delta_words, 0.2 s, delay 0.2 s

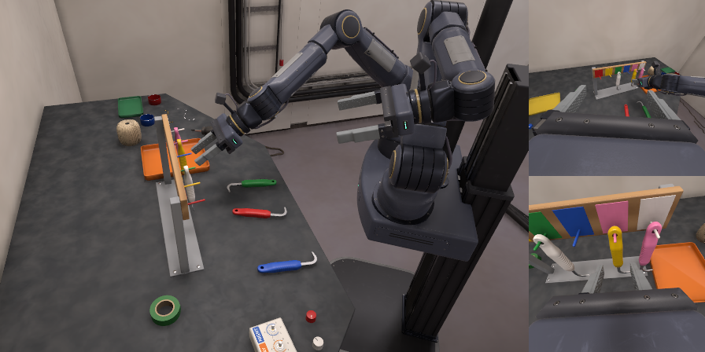R -158 617 871, -78 58 -26, -30 2 95, 48. L 165 380 666, -93 33 16, 16 -3 99, 110. Camera 764, 2 62 79, 100 -3 0

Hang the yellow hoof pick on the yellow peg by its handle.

R left 33 down 11 near 9 cw 1 L right 0 tipaway 0
